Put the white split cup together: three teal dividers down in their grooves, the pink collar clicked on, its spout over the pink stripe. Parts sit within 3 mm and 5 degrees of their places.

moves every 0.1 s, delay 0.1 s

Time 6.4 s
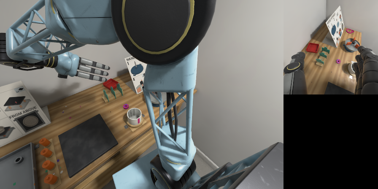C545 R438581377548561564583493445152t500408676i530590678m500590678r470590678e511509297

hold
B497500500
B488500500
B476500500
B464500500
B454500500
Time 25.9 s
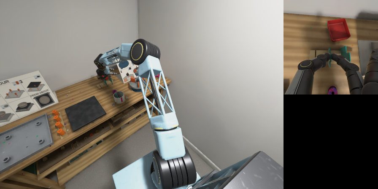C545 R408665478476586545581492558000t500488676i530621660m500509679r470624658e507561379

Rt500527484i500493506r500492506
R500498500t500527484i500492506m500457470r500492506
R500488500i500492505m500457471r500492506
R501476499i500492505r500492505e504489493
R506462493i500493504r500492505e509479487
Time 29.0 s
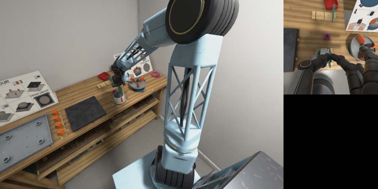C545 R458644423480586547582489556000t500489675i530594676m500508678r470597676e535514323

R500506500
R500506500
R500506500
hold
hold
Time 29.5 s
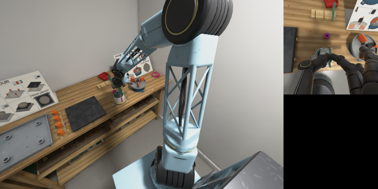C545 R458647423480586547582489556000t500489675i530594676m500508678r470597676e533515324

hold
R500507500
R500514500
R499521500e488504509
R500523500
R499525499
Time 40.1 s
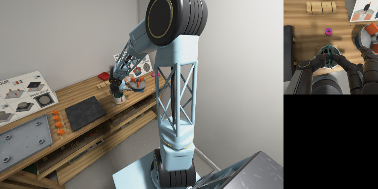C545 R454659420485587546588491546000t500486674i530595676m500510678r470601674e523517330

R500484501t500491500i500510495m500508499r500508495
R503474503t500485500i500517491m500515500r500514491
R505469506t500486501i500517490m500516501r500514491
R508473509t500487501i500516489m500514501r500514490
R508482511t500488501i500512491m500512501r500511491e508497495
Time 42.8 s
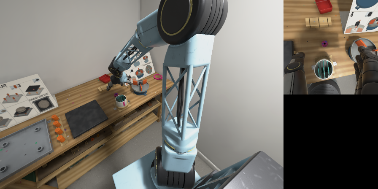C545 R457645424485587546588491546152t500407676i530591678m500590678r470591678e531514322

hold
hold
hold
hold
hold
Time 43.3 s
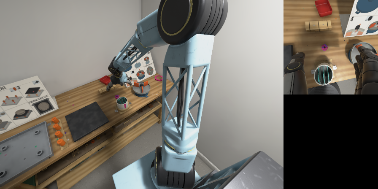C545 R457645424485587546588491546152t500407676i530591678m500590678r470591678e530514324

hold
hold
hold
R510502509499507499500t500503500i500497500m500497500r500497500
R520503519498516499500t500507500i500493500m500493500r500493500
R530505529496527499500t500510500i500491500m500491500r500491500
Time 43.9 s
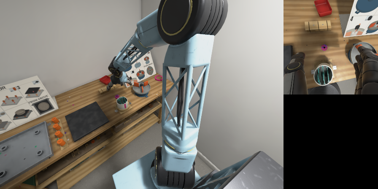C545 R458645425487588546590491543152t500408676i530590678m500590678r470590678e530515325

R536505534495535500500t500511500i500490500m500490500r500490500
R537506534495540500500t500510500i500490500m500490500r500490500
R535505533495541500500t500508500i500490500m500489500r500489500
R532504531495542501500t500506499i500490499m500489499r500489499
R531504530495542502500t500506499i500497499m500496499r500496499
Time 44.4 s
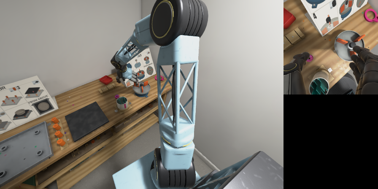C545 R476648440512591539599493486128t500422677i530574679m500574678r470574678e526520337

R530505528496541502500t500506500i500497500m500496500r500496500
R528504527496540503500t500499500i500498500m500498500r500497500
R528504526497541503500t500509502i500491501m500491501r500491501
R528504526497541504500t500500499i500498500m500499500r500499500
R528504526498540505500t500504499
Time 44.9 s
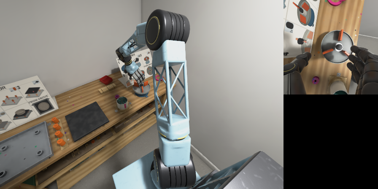C545 R491650454527595516565494424115t500427677i530567678m500565678r470565678e523531353

R528504525499540505500e518527533
R529504525500540505500e533531535
R530505525500541505500e539532533
R529504525501541506500e541532530
R528503524502541506500e542532526
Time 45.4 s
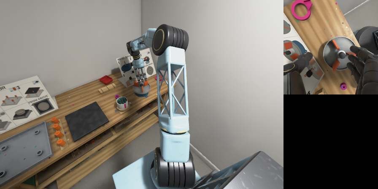C545 R505651466523597495500495400111t500431676i530566678m500566678r470566678e533545369

R530504525503540505500e542531521
R531504525503540505500e538530517
R530504525504540504500e532525513
R532505525504541504500e530524510
R533504526505541503500e527521508
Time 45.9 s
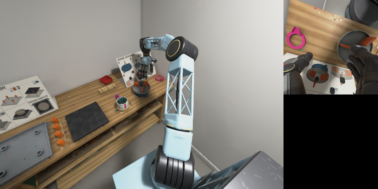C545 R519653478508599488434497425111t500431676i530566678m500566678r470566678e552560380

R534505527506541502500e525520507
R536504530506540501500e518518507
R538507532506540501500e517523509
R542512535506538500500e512527512
R543521536505533499500
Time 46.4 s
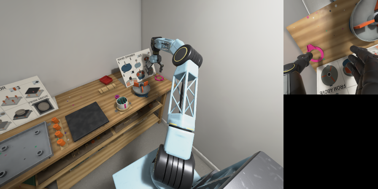C545 R535655491499600494402498480111t500431676i530566678m500566678r470566678e563572385

R537534531503520499500
R527546524
R517547514
R507537507
R501520502
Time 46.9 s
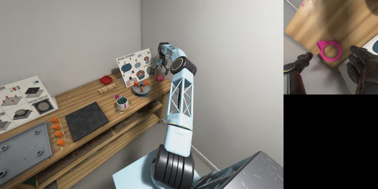C545 R553673506498600499402499519111t500431676i530566678m500566678r470566678e564591392

R499507500
R499500500501500500500
hold
R500500500
R499501500m500499500r500499500
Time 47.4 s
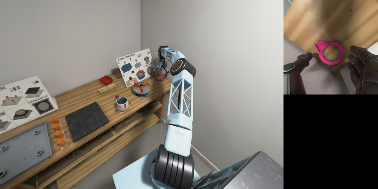C545 R553678507499600500402499518111t500431676i530566678m500566678r470566678e565593393

R498503501t500504500i500498500m500497500r500497500
R497505502t500501500i500499500m500499500r500499500
R498506502500499499500t500503500i500498500m500498500r500498500
R498505502t500500501m500501500r500500501
R498504502501499500500t500501500m500501500r500500501
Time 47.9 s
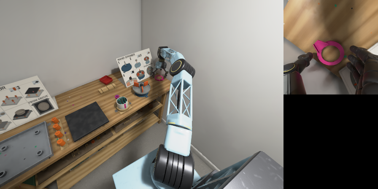C545 R553680508499600500402499517107t500433676i530565678m500564678r470564678e564594394

R498505501t500499500m500501500r500501500
R500506500t500500499
R500506500t500499500
R500506500t500501500
R500506500t500500501
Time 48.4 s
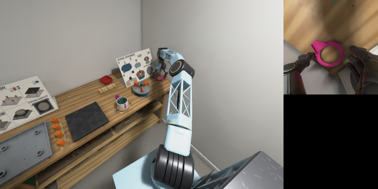C545 R552683508499600501401499517108t500433676i530565678m500565678r470565678e564595394

R500506500
R500506500
R500504500
R500504500
R500504500t500500499
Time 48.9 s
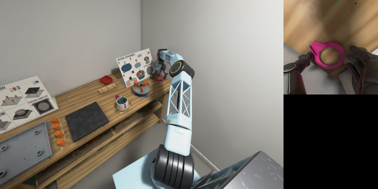C545 R552686509499600501401499517108t500433676i530565678m500565678r470565678e564597395

R500500500
hold
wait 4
Rt500503500i500497500m500497500r500497500
Rt500507500i500493500m500493500r500493500
Rt500510500i500490500m500490500r500490500
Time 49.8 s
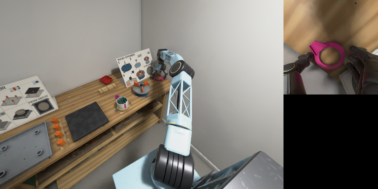C545 R552686509499600501401499517108t500433676i530564678m500565678r470565678e564597395

Rt500510500i500489500m500489500r500489500
Rt500508500i500495500m500495500r500495500
Rt500495500i500495500m500500501r500495500
Rt500497500i500499500m500499500r500499500
Rt500501501i500498500m500496500r500498500
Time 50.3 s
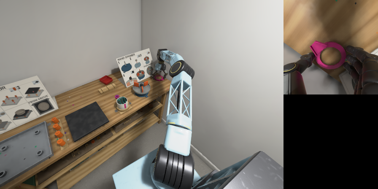C545 R552686509499600501401499517096t500439676i530553678m500559678r470553678e564597395

Rt500509501i500495500m500493500r500495500
Rt500511500i500494500m500492500r500494500
Ri500493500m500492500r500494500
Rt500510500i500496500m500490500
Rm500489500r500494500
Ri500499500
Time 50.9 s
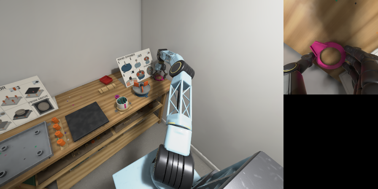C545 R552686509499600501401499517093t500441676i530547678m500557678r470550678e564597395

hold
R499499500
R499489500
R499476500i500498500m500490500r500496500
R498456499
R497443497
R491436490
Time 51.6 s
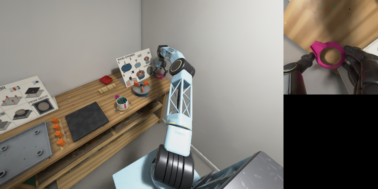C545 R551674508499600501401499517092t500441676i530547678m500557678r470550678e563593393

R484439481
R475456471
R469474464499499500500
R464488458
R460493454
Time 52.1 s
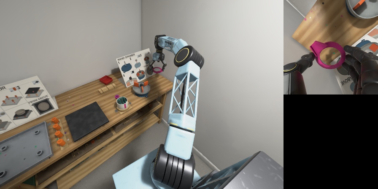C545 R541652496500600501401499516092t500441676i530547678m500557678r470550678e564572384

R456497449
R454500447
R454500447
R454500447
R455500447
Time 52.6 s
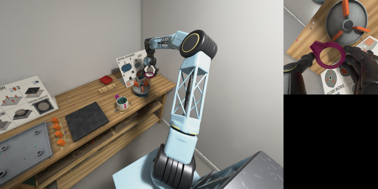C545 R519651470500600502401500516092t500441676i530547678m500557678r470550678e563550369

R454500447
R454499447
R454499447
R454499447498499501500
R454500447
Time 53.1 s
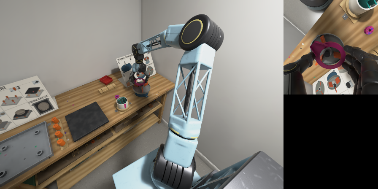C545 R496651444500600501401500516092t500441676i530547678m500557678r470550678e556536356

R454500448
R454500447e482484481
R454499448e482486482
R455500448e481487483
R460500453e481489485
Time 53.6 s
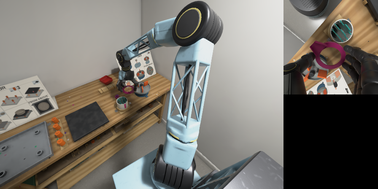C545 R473651417500600501401500516092t500441676i530547678m500557678r470550678e546526346

R468502462e485492490
R479503476
R490502489
hold
hold
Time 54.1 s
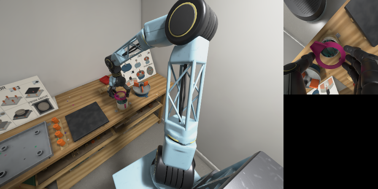C545 R461652403500600500401500515092t500441676i530547678m500557678r470550678e539523341

hold
hold
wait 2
R500500501
hold
hold
